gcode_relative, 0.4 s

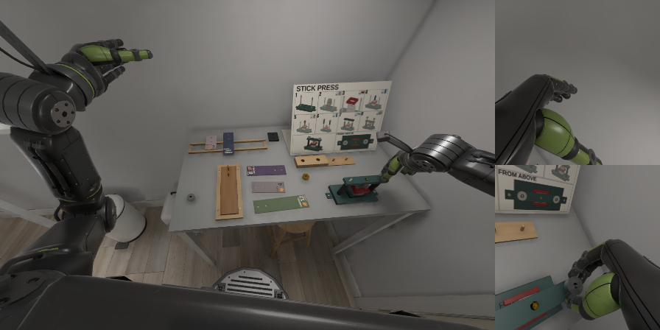R 469 -426 126, 0 1 -100, 78 -63 -1, 19, tips 15 29 124, 24 63 125, 6 62 125, -11 43 56, -22 42 51. L 491 299 458, 85 -53 -5, -53 -85 4, 96, tips 15 12 123, 21 -106 124, 4 -106 125, -13 -107 122, -28 -104 102. Base. Camera 97 7 577, 63 6 -77, 10 -100 0

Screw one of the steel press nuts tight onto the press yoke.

T1 G91 G1 X-0.1 Y-0.9 Z0.8 A-0.2 B0.0 C-48.6 S4.0
T2 G91 G1 X0.1 Y0.7 Z-0.2
